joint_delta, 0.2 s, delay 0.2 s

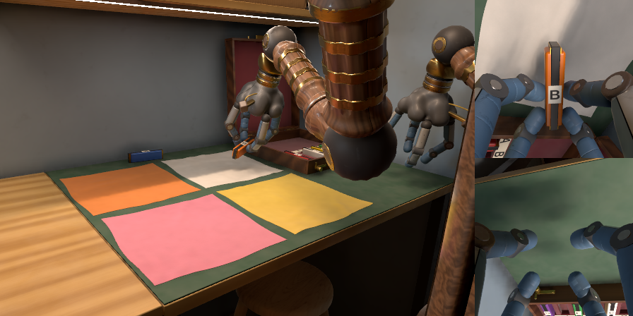R joints -19 -20 35 144 12 -109 -52, 405 -374 73, 27 -7 -96, 69 70 15, 60, tips 0 -40 179, 40 0 179, 0 40 179, -39 0 179. L joints -70 28 50 101 -32 -98 -90, 664 -38 72, 35 8 -94, 14 98 13, 29, tips 0 25 177, 24 -1 176, 1 -24 176, -23 1 176. Torso joints 390. Base. Camera -223 471 324, 85 -46 -28, -47 -88 3

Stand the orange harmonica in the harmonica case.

Rt500500500i500500500m500500500r500500500 L449518518505473452655485t500495497i492507496m493508496r507493497 B500500500
